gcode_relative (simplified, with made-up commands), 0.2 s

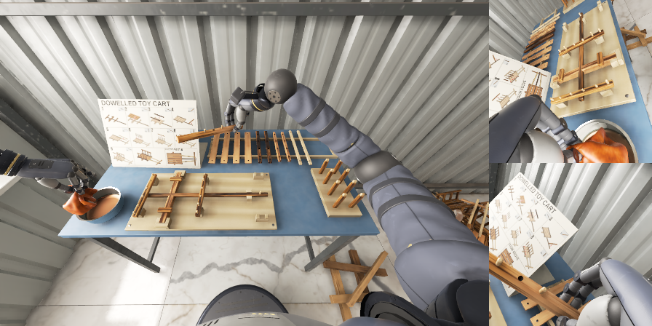R 601 -24 264, 8 26 -96, 87 44 19, 12, tips 15 33 124, 24 59 125, 5 59 125, -10 43 56, -22 42 51. L 484 485 138, 0 0 -100, -32 95 0, 0, tips 14 -39 125, 20 -51 126, 4 -49 126, -12 -46 122, -28 -88 110. Base. Camera 130 -9 579, 68 -8 -73, -11 -99 0

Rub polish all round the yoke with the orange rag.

T1 G91 G1 X0.4 Y-31.3 Z-10.5 A-1.8 B-1.2 C8.0 S0.4
